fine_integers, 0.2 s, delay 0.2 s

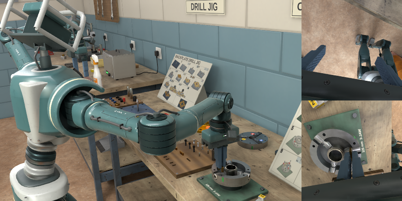R 404 -449 101, 0 0 -100, -98 18 0, 5. L 269 318 312, 0 0 -100, 0 -100 0, 110. Base. Camera -267 -1118 628, 51 80 -31, 83 -55 -7
40395,-44897,10124,20111,-24129,-9,455,26921,31797,31164,31400,31,24,11000,0,0,0

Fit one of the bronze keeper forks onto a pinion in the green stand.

40484,-44788,9516,20090,-24110,119,0,26926,31796,31158,31400,31,20,11000,-24,-21,-1
